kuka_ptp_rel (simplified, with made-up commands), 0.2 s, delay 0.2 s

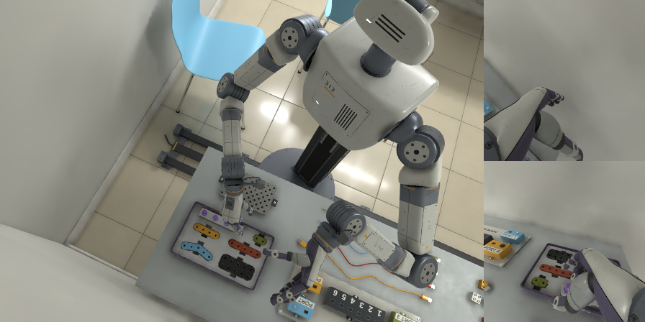R joints 23 22 -49 103 36 -55 38, 471 46 108, -19 46 -87, 92 39 1, 40, tips 15 9 124, 15 85 126, 6 44 72, -10 40 65, -22 41 57. L joints 35 45 -28 136 13 -87 149, 568 214 441, 82 -53 -19, -45 -82 35, 96, tips 15 12 123, 21 -106 124, 4 -106 125, -13 -107 122, -28 -104 102. Torso joints 810. Base. Camera 695 161 1312, -28 -23 -93, -76 65 7

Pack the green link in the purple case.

R: PTP_REL {A1 0.15, A2 5.61, A3 2.66, A4 0.58, A5 7.11, A6 1.05, A7 -4.16}
R: GRIP(41.0)
R: SET_little({little_x 0.4, little_y -1.5, little_z 1.4})
